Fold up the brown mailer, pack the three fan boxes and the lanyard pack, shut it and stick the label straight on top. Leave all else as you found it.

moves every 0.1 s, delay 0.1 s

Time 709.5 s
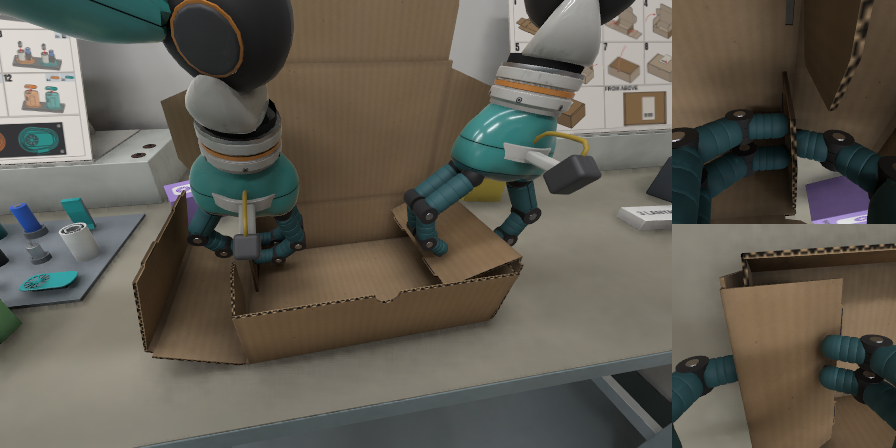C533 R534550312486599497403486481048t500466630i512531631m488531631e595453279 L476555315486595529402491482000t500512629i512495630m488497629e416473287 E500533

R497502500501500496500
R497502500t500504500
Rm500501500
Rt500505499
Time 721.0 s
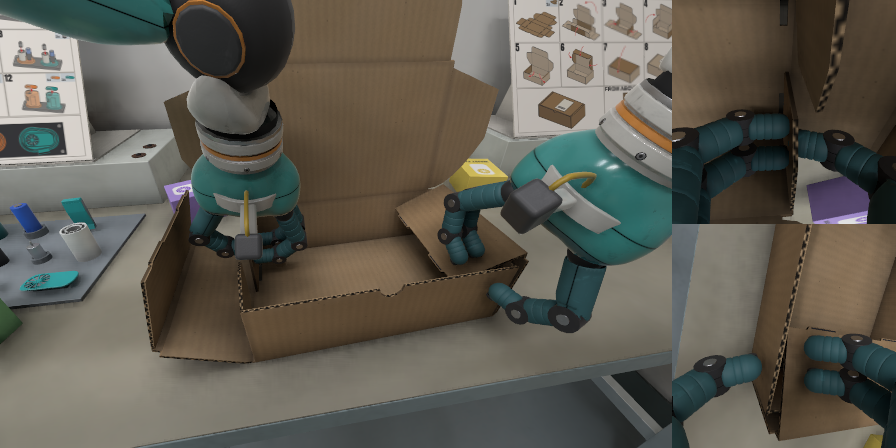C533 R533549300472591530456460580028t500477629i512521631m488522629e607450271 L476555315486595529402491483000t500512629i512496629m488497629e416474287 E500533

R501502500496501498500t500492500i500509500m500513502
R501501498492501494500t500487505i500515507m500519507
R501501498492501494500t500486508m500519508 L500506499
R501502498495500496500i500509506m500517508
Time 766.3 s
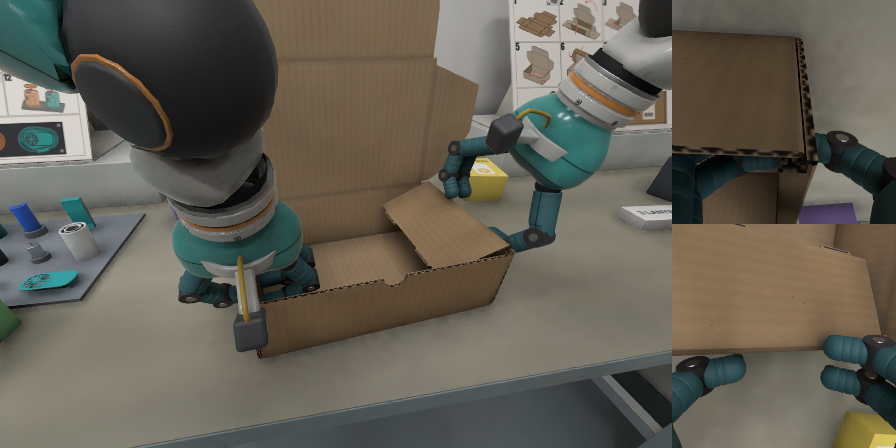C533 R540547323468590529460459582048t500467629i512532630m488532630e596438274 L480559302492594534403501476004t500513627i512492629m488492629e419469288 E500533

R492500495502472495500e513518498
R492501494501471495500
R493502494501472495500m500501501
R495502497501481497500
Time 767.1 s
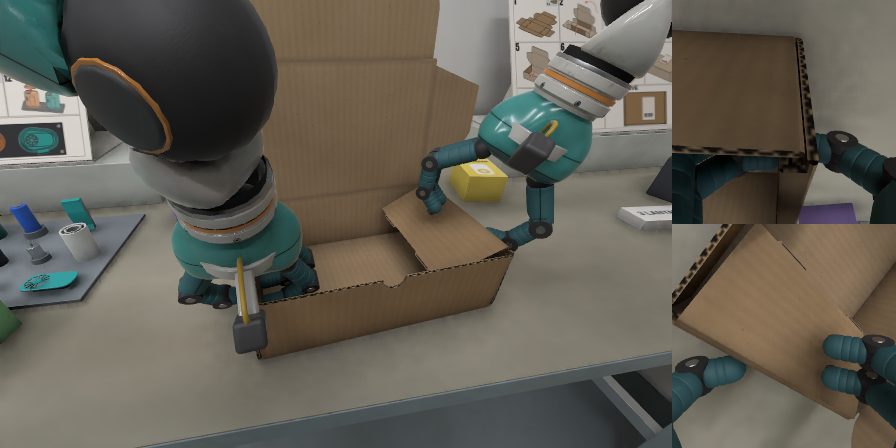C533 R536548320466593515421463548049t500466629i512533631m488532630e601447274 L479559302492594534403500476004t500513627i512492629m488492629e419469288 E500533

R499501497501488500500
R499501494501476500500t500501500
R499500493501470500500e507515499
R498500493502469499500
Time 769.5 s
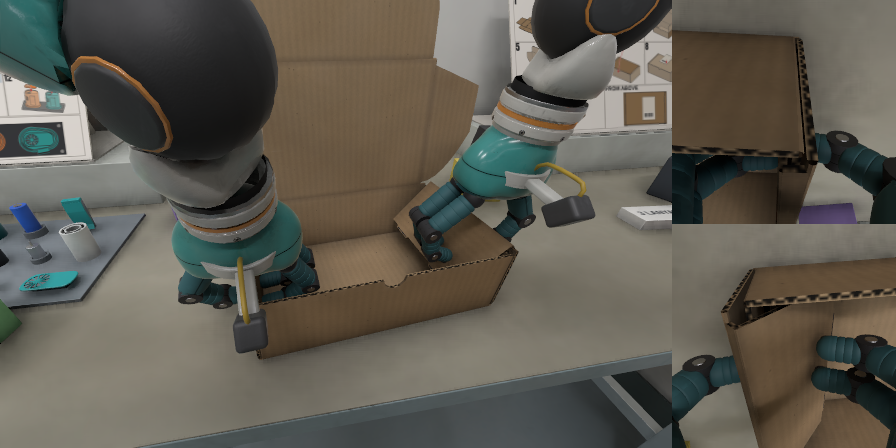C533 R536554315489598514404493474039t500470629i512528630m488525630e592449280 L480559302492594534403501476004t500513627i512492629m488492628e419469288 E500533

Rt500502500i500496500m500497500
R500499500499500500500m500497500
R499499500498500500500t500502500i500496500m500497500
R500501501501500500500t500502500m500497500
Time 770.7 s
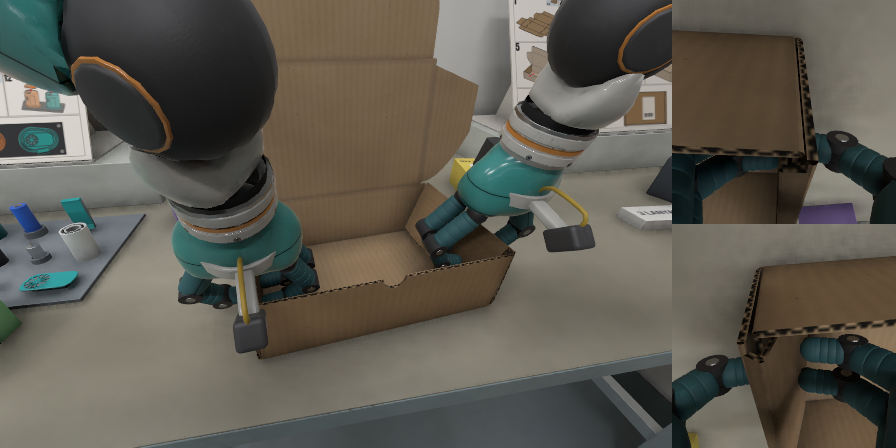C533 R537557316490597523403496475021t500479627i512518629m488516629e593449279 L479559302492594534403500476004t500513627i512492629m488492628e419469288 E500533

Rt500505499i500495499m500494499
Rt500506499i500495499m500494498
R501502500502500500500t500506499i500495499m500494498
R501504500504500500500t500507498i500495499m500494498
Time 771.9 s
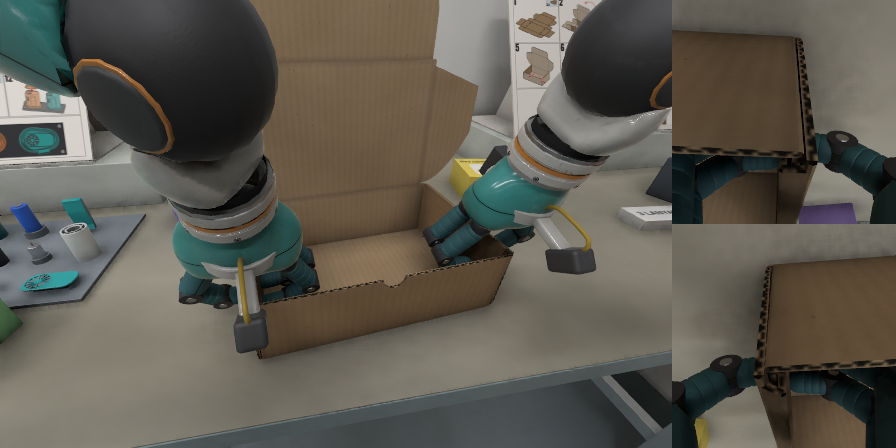C533 R539558317491594534403500476005t500487626i512509628m488509629e595452279 L480559302492594534403501476004t500513627i512492629m488492629e419469288 E500533

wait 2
Rt500510496i500491496m500489495 Lt500493496i500506497m500507496
Lt500499500i500501500m500501500
Lt500501500i500499500m500499500
Rt500511495i500490496m500488494 Lt500503500i500497500m500497500
Lt500504500i500496500m500496500
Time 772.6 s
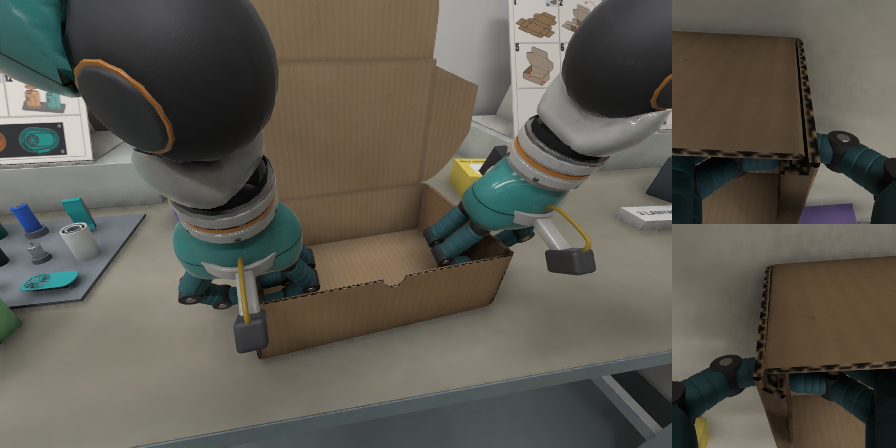C533 R539558317491594534403500475004t500487626i512509628m488509629e595452279 L480559302492594533403501476006t500514627i512491629m488491629e419469288 E500533

Rt500512495i500490495m500487494 Lt500508502i500491501m500491501
Lt500514502i500483501m500484502
Rt500513494i500489494m500486493 Lt500511501
Lm500490501
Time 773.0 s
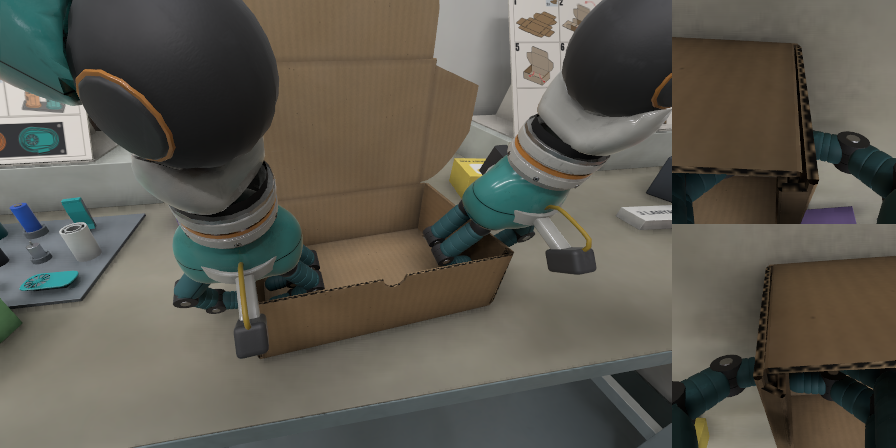C533 R539558317491594534403500475004t500487627i512509628m488509629e595452279 L480560302492594533403500476023t500522629i512482630m488482630e419469288 E500533

Lt500502500
hold
Lt500500501
L500494501
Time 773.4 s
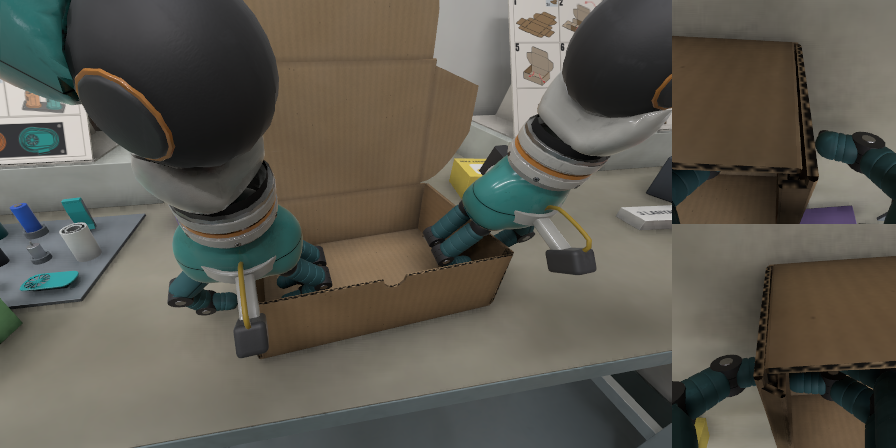C533 R539558317491594534403500475004t500487627i512509628m488509629e595452279 L480560302492594533403500476040t500529629i512472630m488473631e419469288 E500533

L500481501
L501470501
L501467500
L503467502499500500500
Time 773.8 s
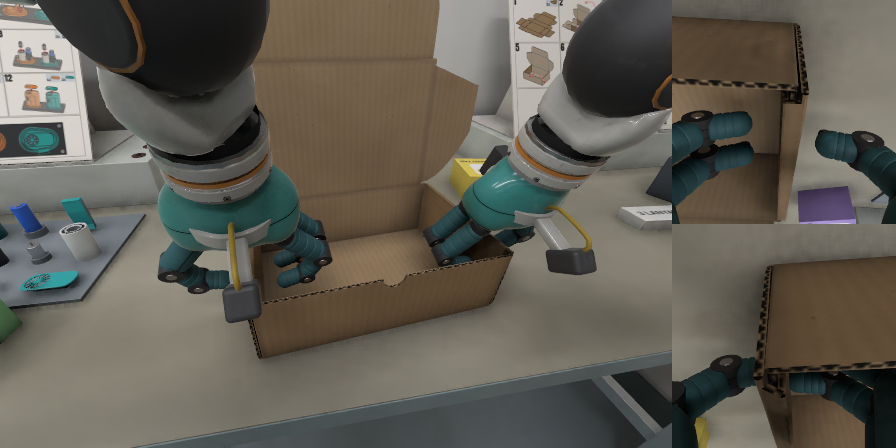C533 R539558317491594534403500475004t500487627i512509628m488509629e595452279 L480552302492594534403501476040t500529630i512472630m488473631e418464288 E500533

L509467506499500499500
L520471512498500497500
L534483519497501495500e519492504
L544492525496501494500e527500507
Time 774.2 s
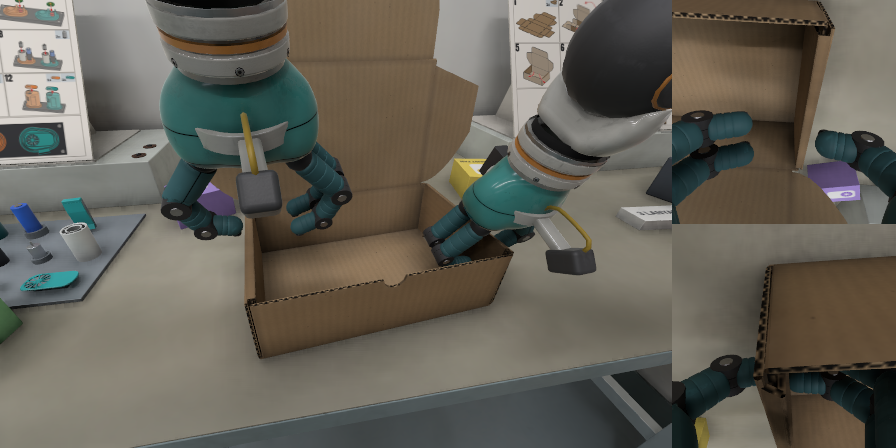C533 R539558317491594534403500475004t500487627i512509628m488509629e595452279 L484538304494594533403502476040t500529630i512472630m488473631e418456287 E500533

L547496527496501493500e530506507
L547497527496502492500e529510506
L546497527496502492500e530511505
L546498527497501492500e532512504
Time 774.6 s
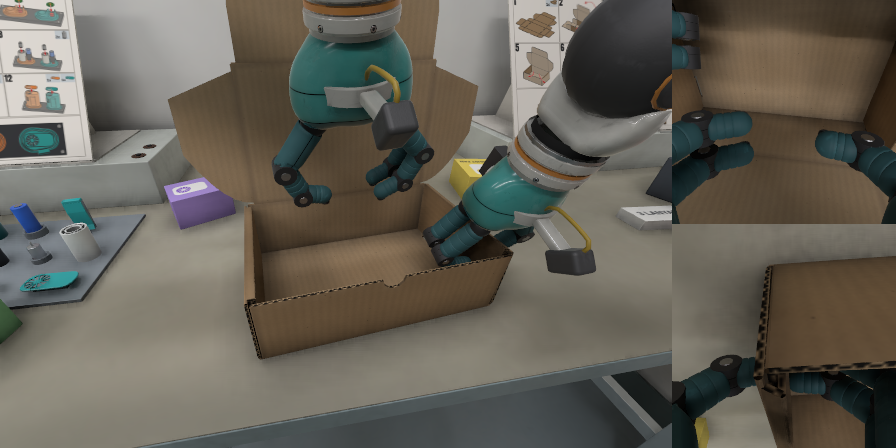C533 R539558317491594534403500475004t500487627i512509628m488509629e595452279 L506536316506596526403512478040t500529630i512472630m488473631e431458290 E500533

L546498527497501492500
L546498527497502493500
L546498527497502492500
Ri500488493m500486492 L545499527497501492500
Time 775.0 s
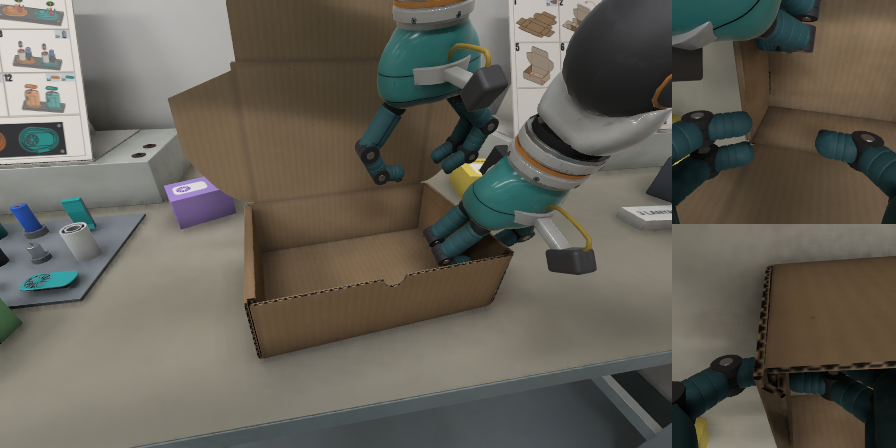C533 R539558317491594534403500475004t500487627i512509628m488509629e595452279 L524534326515597521404519479040t500529630i512472630m488473631e446463291 E500533

L542501526497501493500
L535506521497501494500
L521516512
L508520506
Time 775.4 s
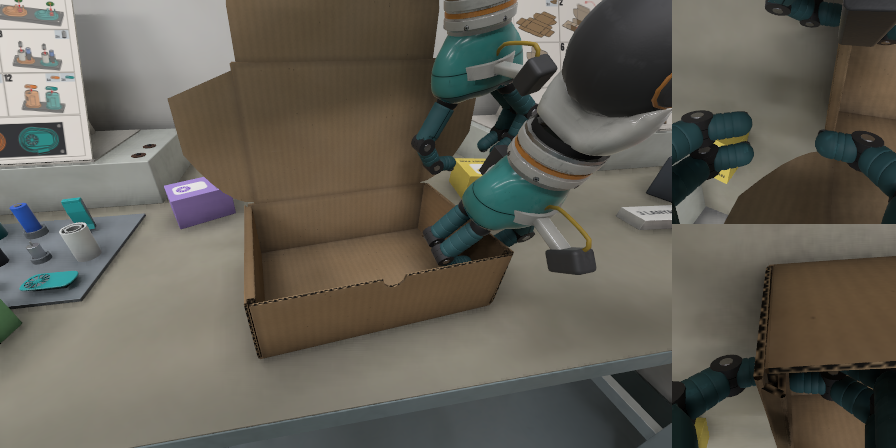C533 R538558317491594534403500475004t500487627i512509628m488509629e595452279 L542535336525596515406528479040t500529630i512472630m488473631e465471287 E500533

L502513503
hold
hold
L500501501
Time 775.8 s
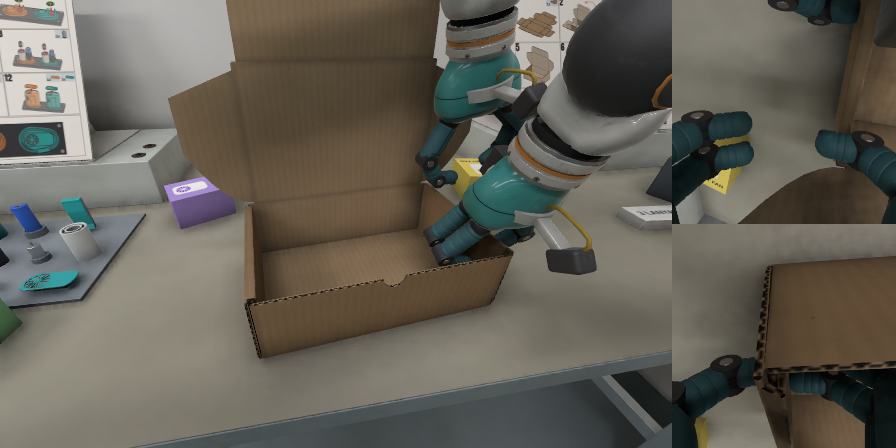C533 R539558317491594534403500475004t500487627i512509628m488509629e595452279 L544540337526595515407529479040t500529630i512472630m488473631e469474285 E500533

hold
hold
L500502502
L501502502
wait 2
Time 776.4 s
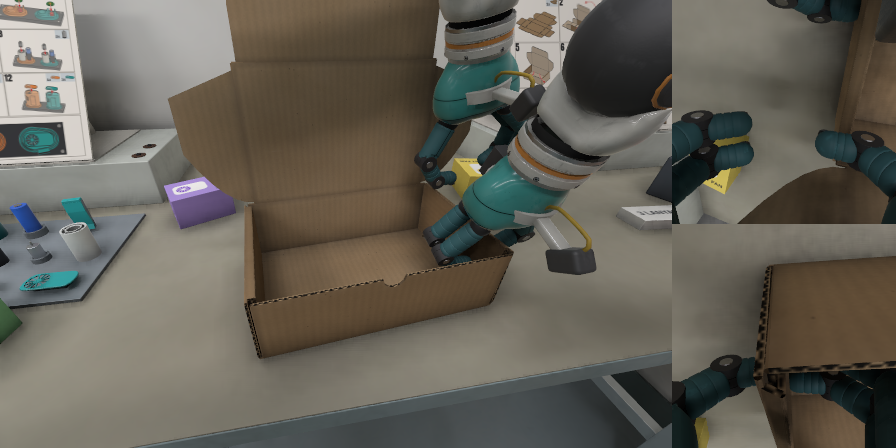C533 R539558317491594534403500475004t500487627i512509628m488509629e595452279 L544540337526595515407529479040t500529630i512472630m488473631e470474285 E500533

hold
R502508501 L500506501
R502510500 L500511501
L500514501
R502510500499501498500t500514493i500489495m500487493 L500513502
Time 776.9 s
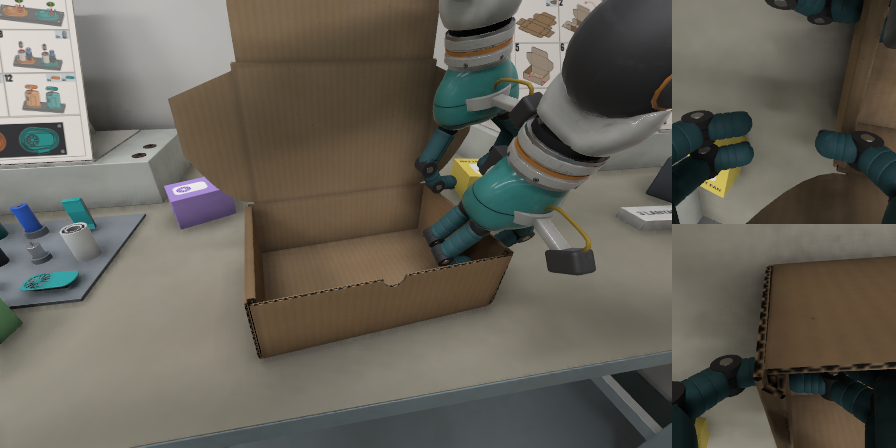C533 R539558317491594534403500475004t500487627i512509628m488509629e595452279 L545542337526595515407529479040t500529630i512472630m488473631e470476285 E500533

R502510500500501493500 L500514502
R502511500502501488500 L501515502t500502502
R502512500503500484500 L501515502
R502511500503500483500 L502514502t500503504
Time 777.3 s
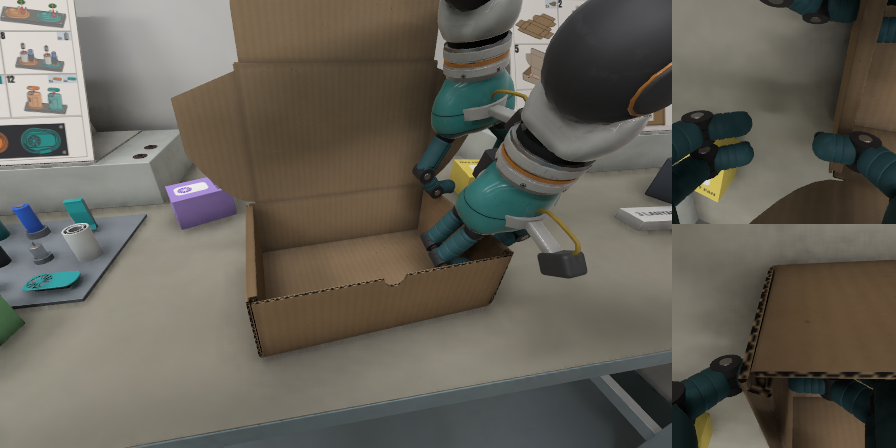C533 R539559317500593536403509476005t500487627i512509628m488509629e591452282 L544544337524596515406527479037t500527627i512472630m488473631e472477284 E500533

R503511501504500483500e465506513 Lt500504505
R504512501504500484500e465507511
R504512501503500486500 L503513502t500505506
R505512501501501491500 Lt500506506
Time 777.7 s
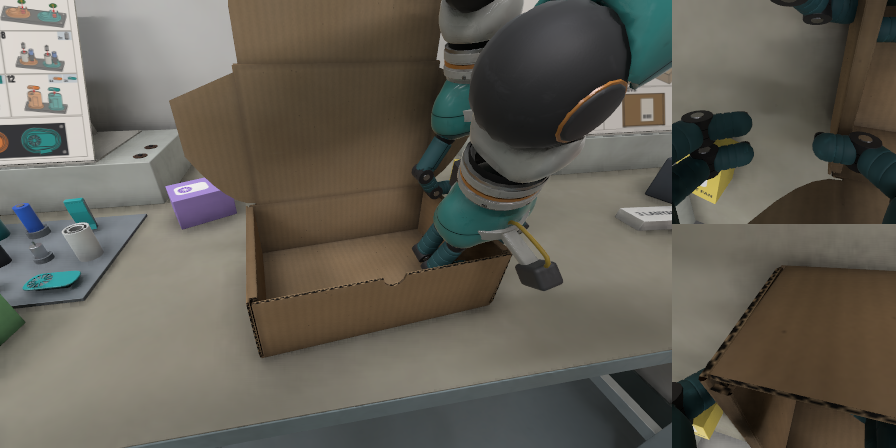C533 R539559318518589541407529477007t500485628i512510627m488508629e578452286 L544544337523596515406526479037t500527626i512472630m488473631e473477284 E500533

R505511501498500501500 L503514502t500506506
R505511501496499511500 Lt500507507
R506511501495499516500
R506510501494500517500 Lt500507507
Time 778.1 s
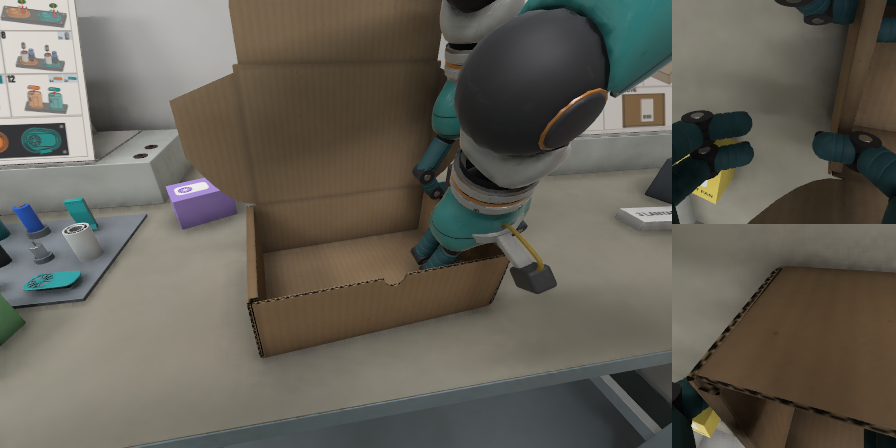C533 R539559317519589541407530477007t500484628i512509627m488507628e579453286 L544544337523596515406526479038t500527628i512472630m488473631e473477283 E500533

R505509501494500517500 Lt500507506
R505508500495500516500
R504508500497500510500 Lt500508506
hold
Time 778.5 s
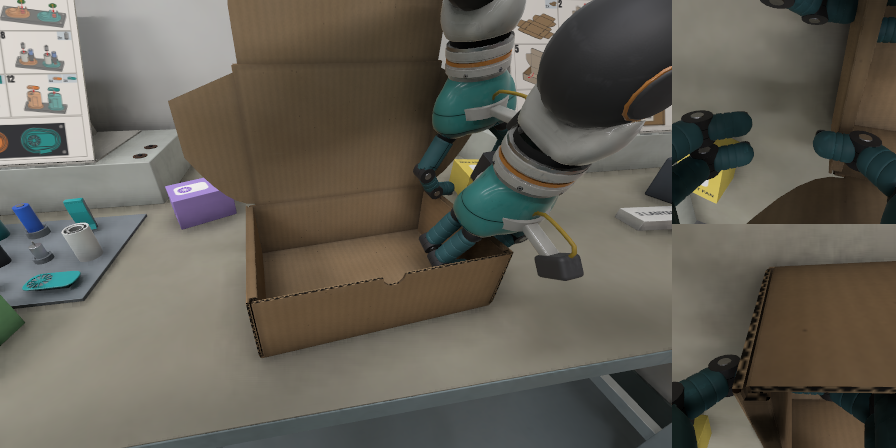C533 R539559317495594535403504476005t500486627i512508628m488508629e593453281 L544544337523596515406526479038t500528629i512472630m488473631e473477283 E500533

hold
Rt500511494i500492496m500490495 L501516502t500509505
Rt500504499i500497499m500496499
Rt500499500i500501500m500501500
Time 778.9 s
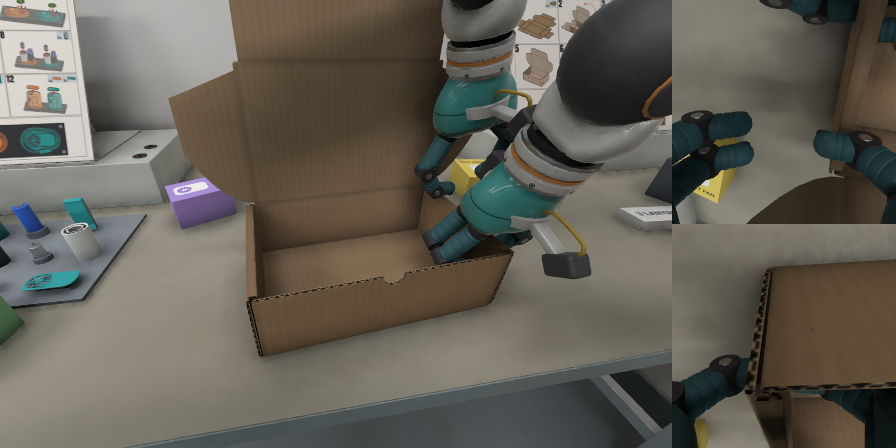C533 R539559317492594534403501475005t500487627i512508628m488508629e595453280 L544544337523596515406526479038t500528629i512472630m488473631e473477283 E500533

Rt500498500i500502500m500502500
R502507501t500496500i500503500m500503500
Rt500496500i500504500m500504500
Rt500488502i500515502m500516501 Lt500509505
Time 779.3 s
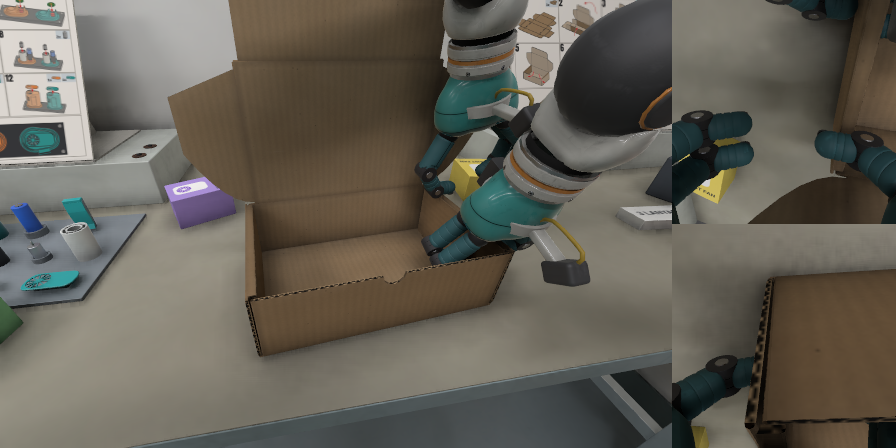C533 R539561317492594534403501476010t500484627i512511628m488511629e594454280 L545544337523596515406526479039t500529629i512472630m488473631e473477283 E500533

Rt500488503i500518502m500518501
Ri500513502m500513501
hold
hold
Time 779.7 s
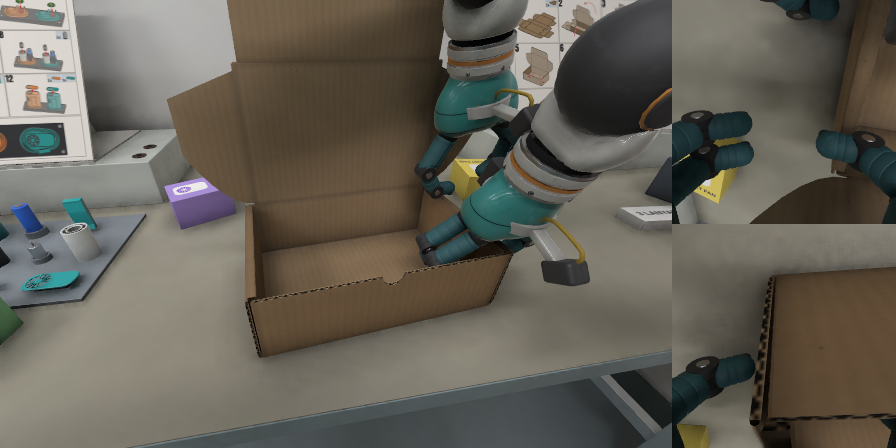C533 R539561317492594534403501476038t500472630i512527630m488527630e594454280 L545544337523596516406526479040t500529629i512472630m488473631e473477283 E500533

hold
hold
Lt500508506
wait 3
R501500501
R501497501 L500515502t500508505
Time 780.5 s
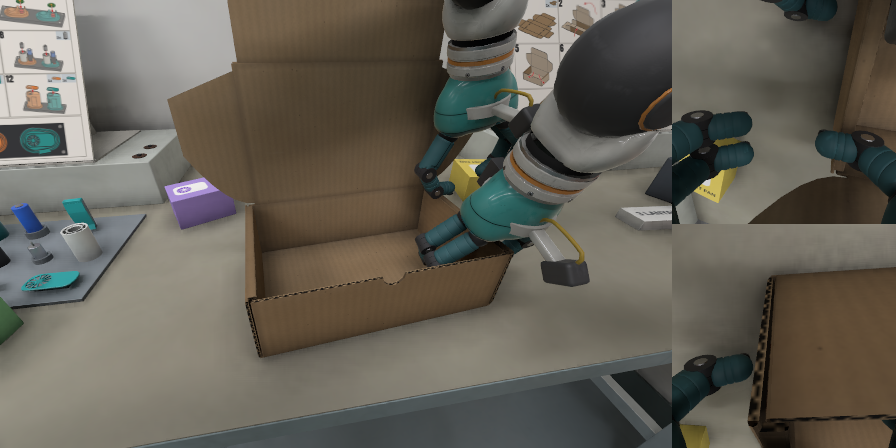C533 R539561317492594534403501476039t500471630i512527631m488528631e594454280 L545544337523596516406526479040t500529630i512472630m488473631e473477283 E500533

R500486502 L500509501
R500475502e502478494 L501501501e490498505
R500467501e503472491 L501491502e490492505
R500465500e504472489 L499480501500501497500t500505502e490488505
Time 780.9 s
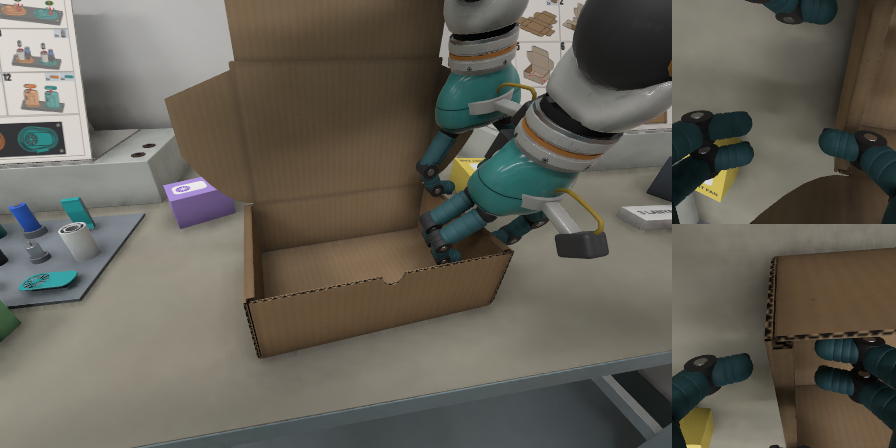C534 R539552317492594534403501476039t500471630i512527631m488528631e595448278 L545542337524596515406527479044t500533633i512472630m488473631e472475283 E500533

R502463500499500500500e505472487 L497470498500501498500t500498498e487483505
R508464501497500500500 L491468493499502501500t500494496e483480506
R525471506492501498500 L473478482497504505500t500494496e467481510
R541475511488501497500 L455489472495506509500t500496497e453483512
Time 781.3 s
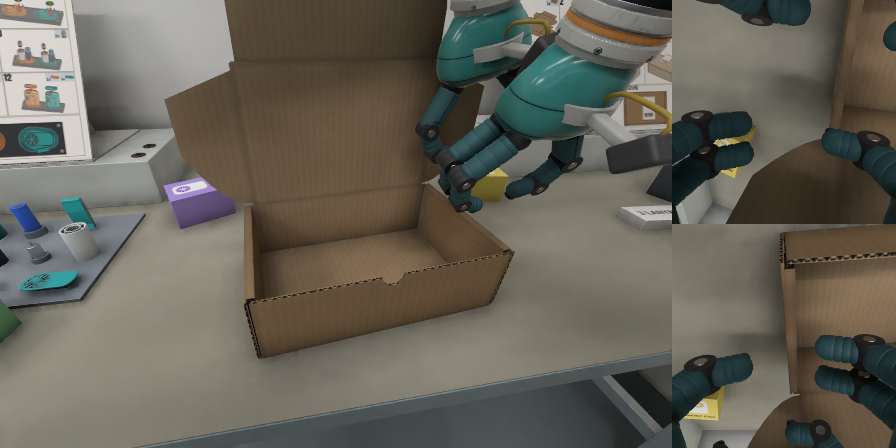C533 R542536317492595532403500476040t500471630i512528631m488528631e598436272 L541530335524596514405527481043t500532631i512472630m488472631e467468286 E500533

R550480514485501497500 L446495466494507511500e449485510
R554485514484501497500 L444497464494508512500e452488506
R556486515484501496500 L443497465494508511500t500499500e454488502
R552486514485501496500 L442498467494509510500e455488498
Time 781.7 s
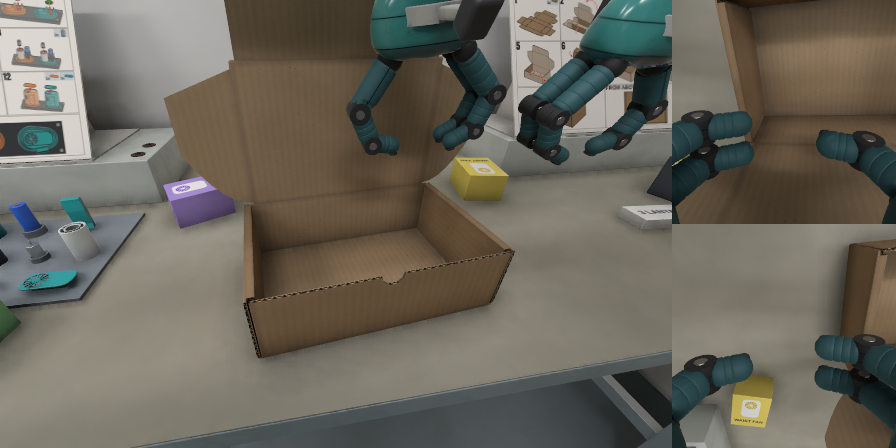C534 R564527323497599512403500478040t500471630i512528631m488528631e606433265 L518526321510599506401511490040t500530629i512472630m488472631e446461290 E500533

R532493508490500498500 L439500471495510508500
R510499502496500499500 L437501475497512506500
L435502478498514504500
R499502500 L435503481498516502500
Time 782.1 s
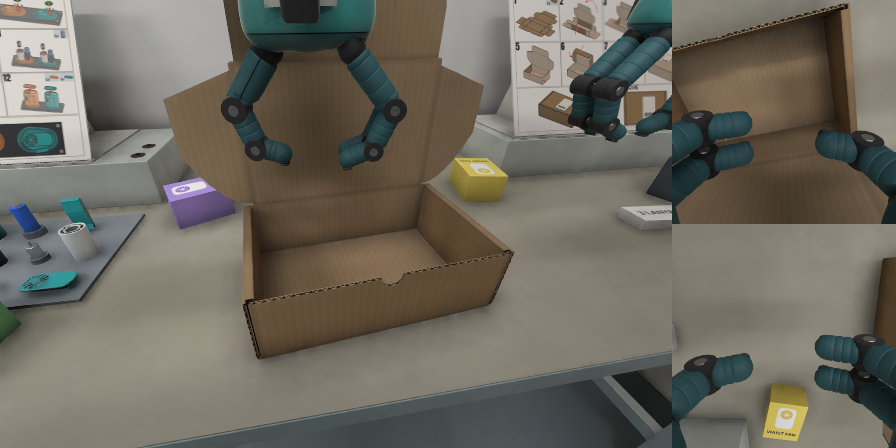C534 R576524325499600500402500479040t500471630i512528631m488528631e608435264 L492526309501600501400501506040t500529630i512472630m488472631e424457288 E500533

L435504482499516501500e440496474
L434504483499516500500e442494468
L434503483499516500500
L434504482499516501500
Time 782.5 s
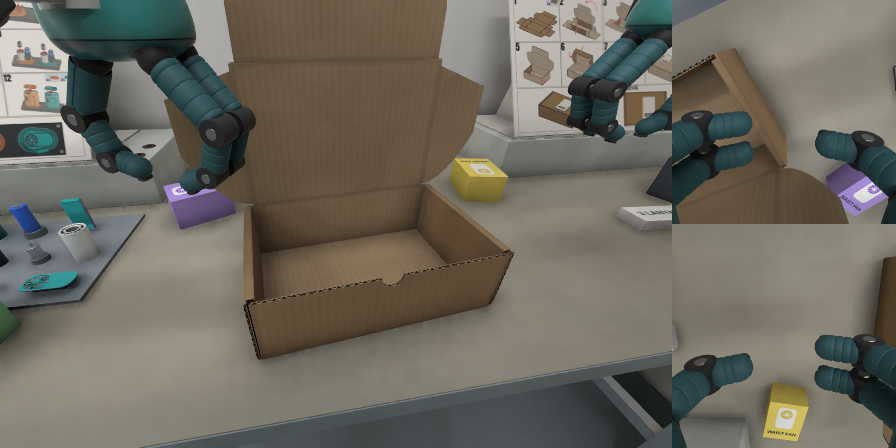C534 R576524325500600500402500479040t500471630i512528631m488528631e607435264 L463526301501600501404501529040t500529630i512472630m488472631e398455278 E500533

L435506483499516501500
L435508484499517501500
L434512486499518501500
L434515487499519501500
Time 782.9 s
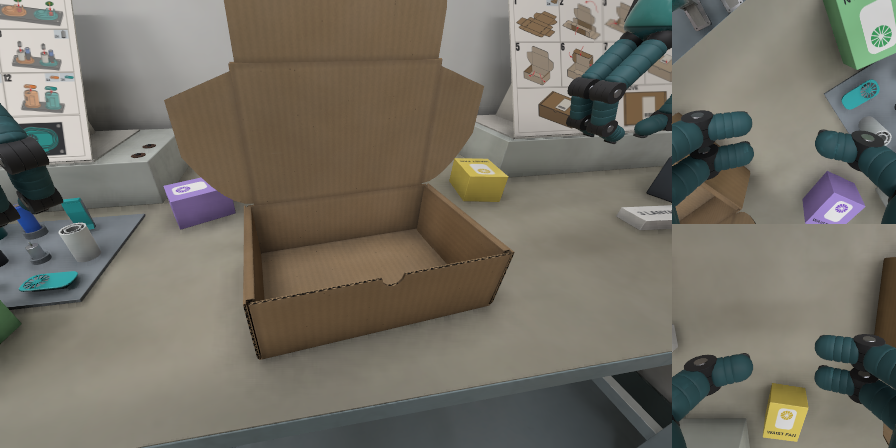C534 R576524325500600500402500479040t500471630i512528631m488528631e607435264 L435529294501600501415500552040t500529630i512472630m488472631e376454258 E500533

L435516488500520501500e477492452
L440515489500519501500
L463510493500512500500
L486504497
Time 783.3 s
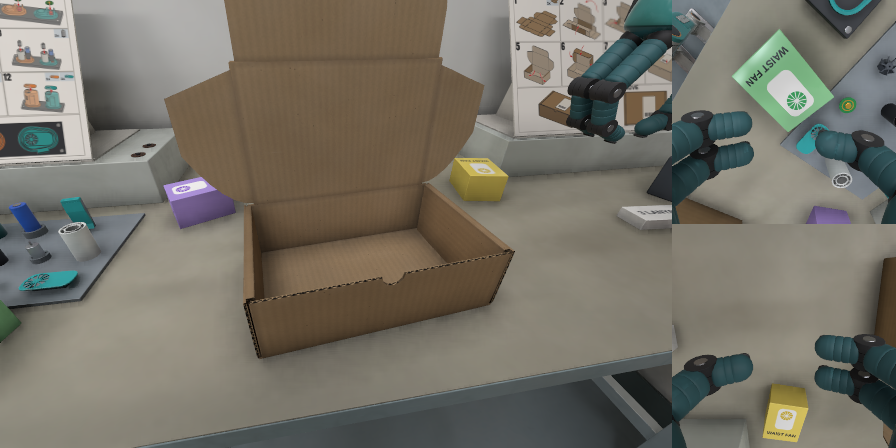C533 R576524325500600500402500479040t500471630i512528631m488528631e608435265 L409535290500600500431500573040t500529630i512472630m488472631e365451238 E500533

hold
hold
hold
hold
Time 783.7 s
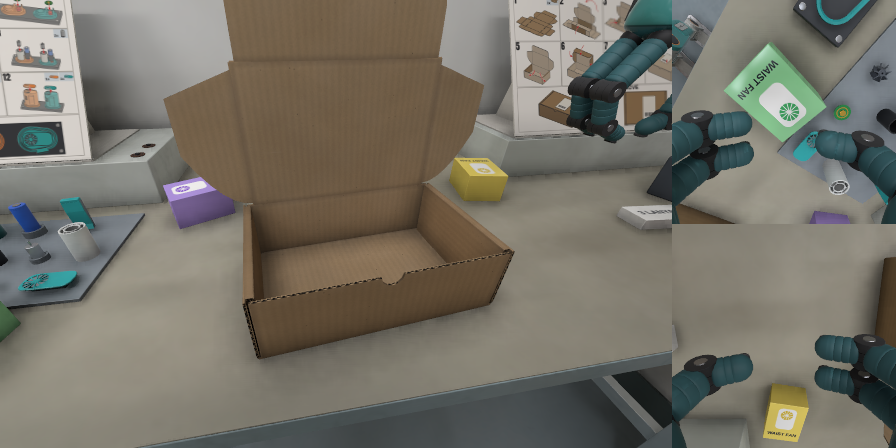C534 R576524325500600500402500479040t500471630i512528631m488528631e608435264 L408535289500600500433500574040t500529630i512472630m488472631e364450235 E500533

hold
R500501499 L501500500
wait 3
Lt500502502i500498503m500498502
Lt500510509i500489510m500488510
Lt500528516i500472516m500472516
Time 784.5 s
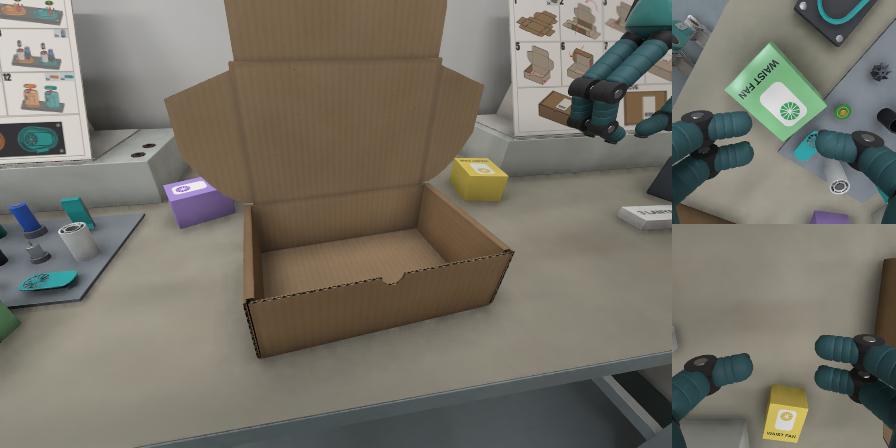C534 R575524325500600500402500479040t500471630i512528631m488528631e608435264 L408535289500600500433500574040t500529630i512472631m488472631e364450235 E500533

Lt500535514i500466514m500465514
Lt500532507i500471507m500471507
Lt500520500m500484501
Lt500510499i500490499m500490499
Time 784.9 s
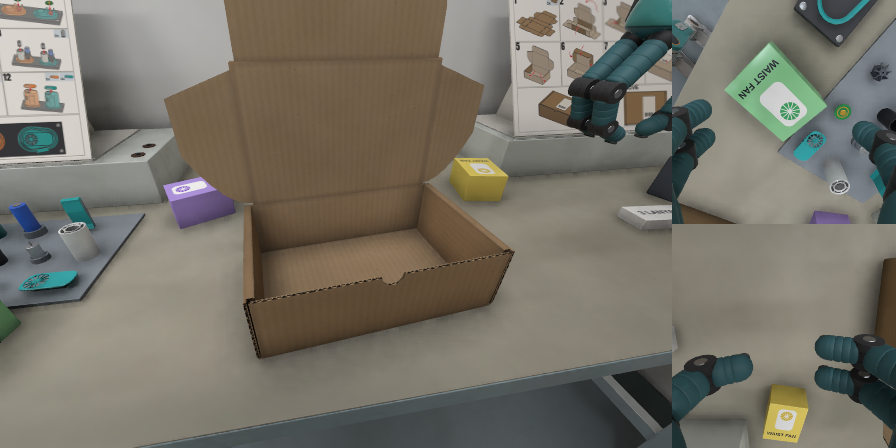C534 R575524325500600500402500479040t500471630i512528631m488528631e608435264 L408535289500600500433500574102t500560646i512441647m488440647e364450235 E500533

Li500494499
hold
L500503499500508500500t500489500i500509500m500509500
L500510498500522501500t500488500i500512500m500512500
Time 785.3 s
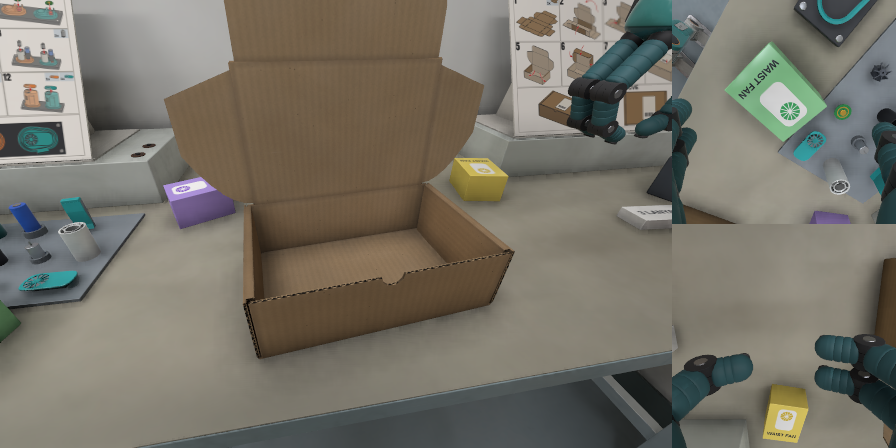C534 R575524325500600500402500479040t500471630i512528631m488528631e608435264 L408535289500600500433500574126t500575646i512426647m488426647e364450235 E500533

L501515497500532501500t500490499i500511499m500511499
L501516497499535500500t500499500i500501500m500500501
L500516497500534500500t500488502i500508502m500508502
L500518498500532500500t500500499i500502500m500502500
